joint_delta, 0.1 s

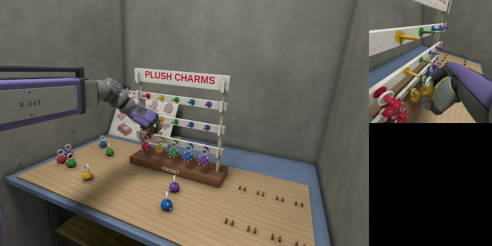R joints -11 86 43 -41 -60 110, 705 23 215, 50 14 -85, 25 -97 -1, 31, tips 15 22 122, 24 68 123, 6 68 123, -8 29 65, -17 31 57. Torso joints 695. Base. Camera 16 -500 515, 84 46 -30, 49 -87 4

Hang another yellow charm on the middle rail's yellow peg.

R507500516498506497485t500509498i499494499m499494498r500501499l500500501 B500500500
